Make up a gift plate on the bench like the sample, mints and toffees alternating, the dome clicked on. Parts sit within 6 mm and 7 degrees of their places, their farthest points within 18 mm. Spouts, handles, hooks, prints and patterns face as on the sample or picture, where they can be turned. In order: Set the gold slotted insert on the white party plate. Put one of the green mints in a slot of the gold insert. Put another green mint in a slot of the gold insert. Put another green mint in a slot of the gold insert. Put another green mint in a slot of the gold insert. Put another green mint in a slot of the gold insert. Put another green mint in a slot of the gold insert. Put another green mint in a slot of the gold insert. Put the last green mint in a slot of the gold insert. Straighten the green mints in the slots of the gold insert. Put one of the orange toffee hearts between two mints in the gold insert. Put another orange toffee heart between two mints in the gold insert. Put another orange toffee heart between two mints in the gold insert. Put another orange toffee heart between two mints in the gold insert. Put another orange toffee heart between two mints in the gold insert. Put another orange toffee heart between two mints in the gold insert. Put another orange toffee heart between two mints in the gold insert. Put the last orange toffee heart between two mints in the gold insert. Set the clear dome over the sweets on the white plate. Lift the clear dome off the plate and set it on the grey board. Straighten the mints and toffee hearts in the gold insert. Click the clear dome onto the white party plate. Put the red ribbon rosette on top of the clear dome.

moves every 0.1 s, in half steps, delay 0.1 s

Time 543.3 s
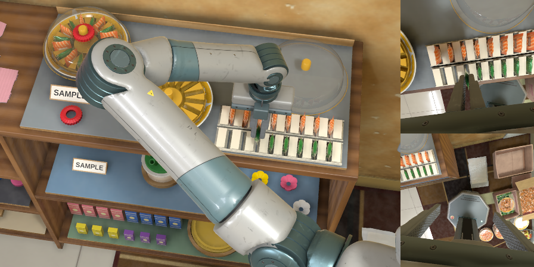C560 R605770386500600500588500453128e685726372 L527829440500600500599500486009e456731407

L443454518500470500500e447532452
L418464527500458500500e448516440
L395474533500446500500e453498430
L373484542501436502500e464472425
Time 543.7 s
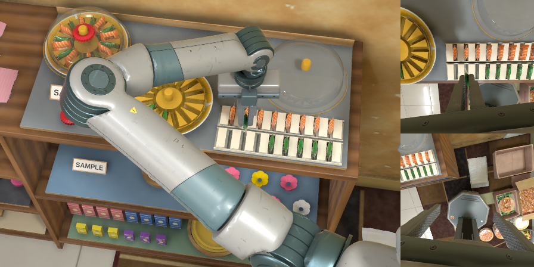C560 R604770386500600500588500453128e685726372 L516823444501600500600499506009e447735398

L361494545501428502500e472468429
L353504547501426502500
L363510545501432502500
L391514535501446502500
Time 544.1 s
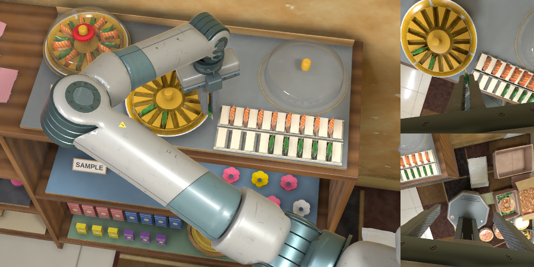C560 R605770386500600500588500453128e685726372 L493822451501600500589499545009e443731387

L427514522501464504500
L461510511501480504500
hold
L496502499
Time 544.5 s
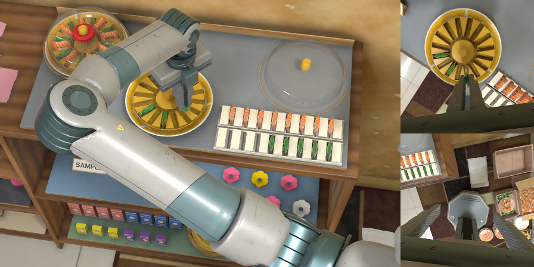C560 R605770386500600500588500453128e685726372 L484824454500600500581500559009e442730385

hold
hold
hold
L501526498
L501548498
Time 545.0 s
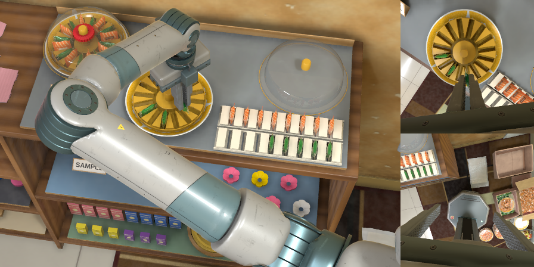C560 R605770386500600500588500453128e685726372 L484825455500600500581500559009e443730385

L501560496
L499550498
L499534498
L501522498
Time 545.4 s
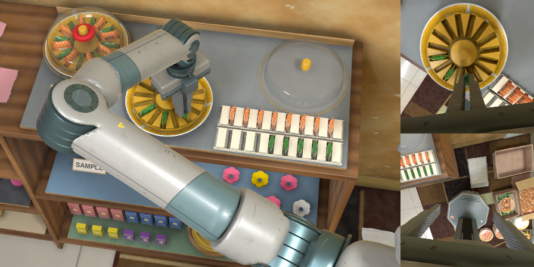C560 R604770386500600500588500453128e685726372 L484833455500600500581500559009e442733388

hold
L501506498
hold
L499502498500500500509
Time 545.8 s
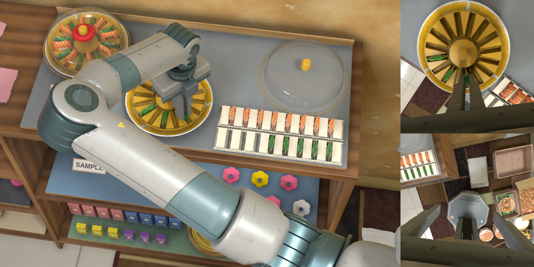C560 R605770386500600500588500453128e685726372 L484835455500600500581500559009e442735388

hold
hold
hold
hold
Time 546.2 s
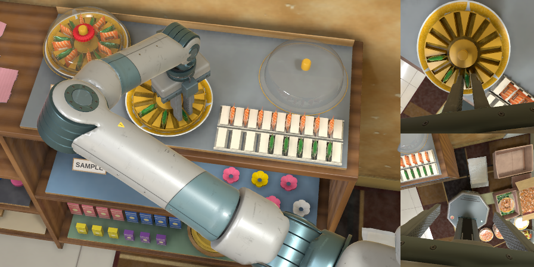C560 R605770386500600500588500453128e685726372 L484835455500600500581500559018e442735389

hold
L501474496
L503450495
L514444492502506499500
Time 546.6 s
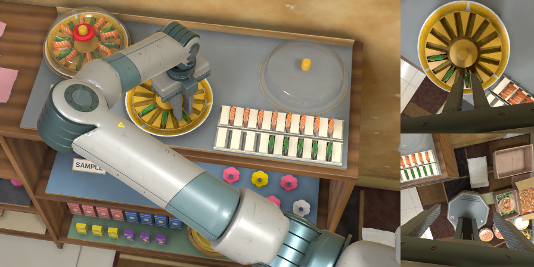C560 R604770386500600500588500453128e685726372 L483832455500600500581500559018e442733387

L534456486500514500500
L568472475500530500500
L600480466500542500500
L626488459500552500500e514520544
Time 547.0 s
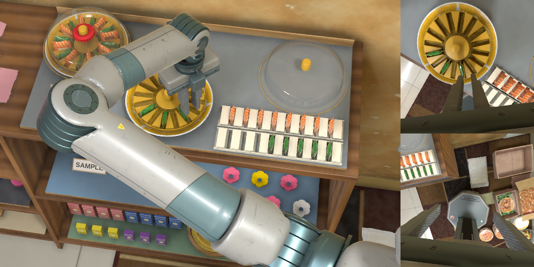C560 R605770386500600500588500453128e685726372 L493825452500600500588500548018e443732388

L635494454500558500500e521526559
L632500453500558500500e529522567
L629502456499556498500e542504569
L625512457499552498500e572458571
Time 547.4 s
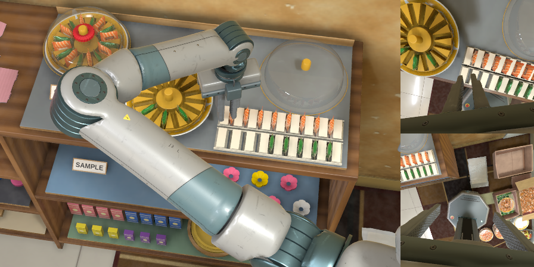C560 R605770386500600500588500453128e685726372 L514825445499600501599501517018e447735399

L626526459499552498500e596430577
L611542461499546498500e594446576
L589552469499538498500e573480569
L555556481499524496500
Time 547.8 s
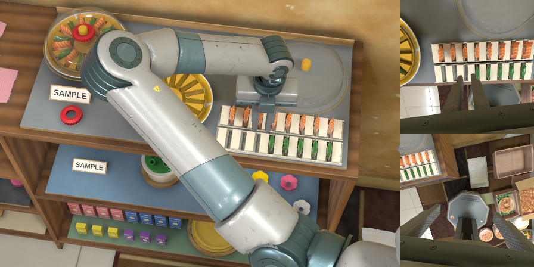C560 R605770386500600500588500453128e685726372 L533830439498600500599502490018e462726411

L526554491
L509550495
L505544495
L503536495
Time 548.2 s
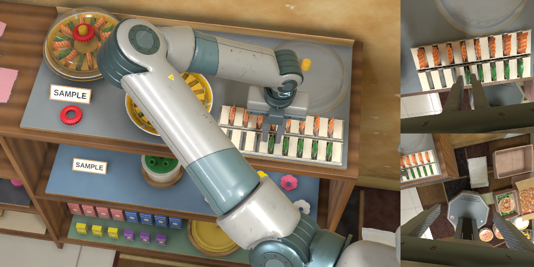C560 R604770386500600500588500453128e685726372 L536837438500600500599500485018e466728416

L501526498
L499518498
hold
L501504498
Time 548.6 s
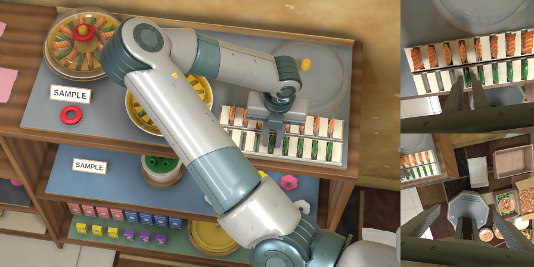C560 R605770386500600500588500453128e685726372 L536842438500600500599500485018e467730418

hold
hold
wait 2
L499502498500500500497
hold
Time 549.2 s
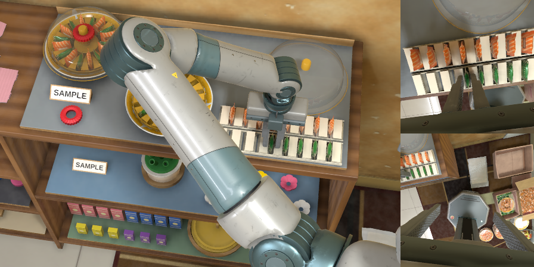C560 R605770386500600500588500453128e685726372 L536842438500600500599500485015e467730418

L499500498500500500497
L501500498
L501500498500500500497
hold
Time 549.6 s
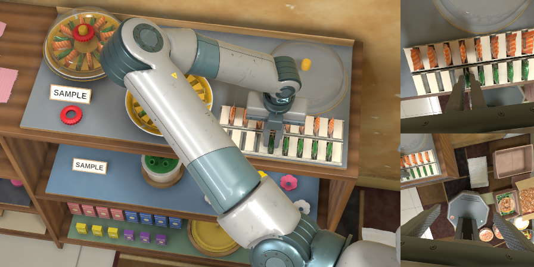C560 R605770386500600500588500453128e685726372 L536842438500600500599500485010e467730418

L501502498500500500497
hold
hold
L501486498
L501464498
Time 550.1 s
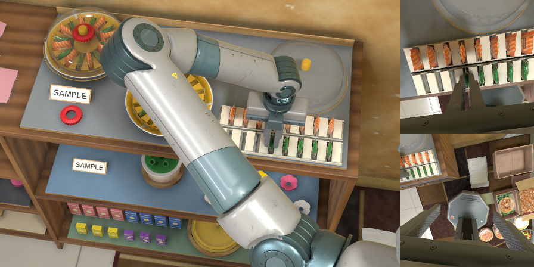C560 R605770386500600500588500453128e685726372 L536842438500600500599500485009e467730418

L499440498
L499424496
L492424500501506502500
L479436506501514502500
